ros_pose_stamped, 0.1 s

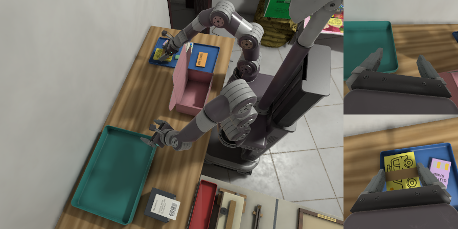R 575 -239 44, 68 4 -73, 7 -100 1, 86. L 428 312 172, 78 -21 -59, -27 -96 -2, 94. Base. Camera 143 567 1056, 22 -37 -90, -95 -31 -11
right_pose: {position: {x: 0.5755, y: -0.2395, z: 0.0442}, orientation: {x: -0.930, y: -0.032, z: -0.365, w: 0.010}}
right_gripper: {position: 0.0856}
left_pose: {position: {x: 0.4284, y: 0.3119, z: 0.1716}, orientation: {x: 0.881, y: -0.127, z: 0.452, w: 0.053}}
left_gripper: {position: 0.0940}
base: {forward: 0.0000, left: 0.0000, turn_left: 0.000}

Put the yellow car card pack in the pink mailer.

right_pose: {position: {x: 0.5633, y: -0.2313, z: 0.0949}, orientation: {x: -0.928, y: -0.081, z: -0.363, w: 0.031}}
right_gripper: {position: 0.0830}
left_pose: {position: {x: 0.4276, y: 0.3122, z: 0.1719}, orientation: {x: 0.881, y: -0.127, z: 0.452, w: 0.053}}
base: {forward: 0.0000, left: -0.0001, turn_left: 0.000}
